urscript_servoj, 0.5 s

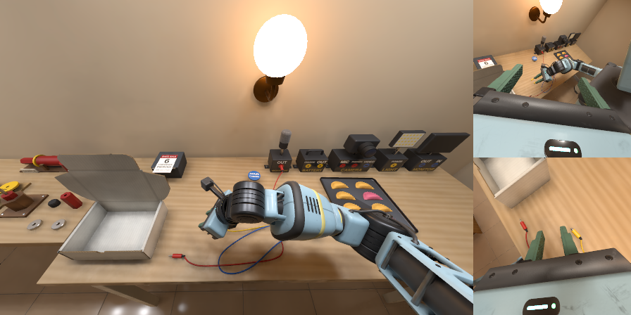R joints 75 17 -73 115 48 -74 21, 400 90 926, 23 55 -80, 92 -38 0, 32. L joints 64 76 36 133 -49 86 31, 240 282 1351, 57 -72 -41, -72 -67 18, 110. Torso joints 458. Base. Head 0 41. Camera 166 0 1382, 75 0 -66, 0 -100 0
servoj([1.3012, 0.2890, -1.2670, 2.0070, 0.8309, -1.2922, 0.3589]) # right
rq_move(181) # right
servoj([1.1202, 1.3213, 0.6252, 2.3280, -0.8609, 1.4961, 0.5370]) # left
rq_move(0) # left
set_torso([0.458])
set_base([0.000, 0.000, 0.0000])
set_head([-0.0016, 0.7204])

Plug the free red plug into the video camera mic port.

servoj([1.2780, 0.1219, -1.3876, 1.8692, 0.8995, -1.1895, 0.1116]) # right
servoj([1.1205, 1.3226, 0.6242, 2.3285, -0.8606, 1.4942, 0.5371]) # left
set_base([0.000, 0.000, -0.0001])
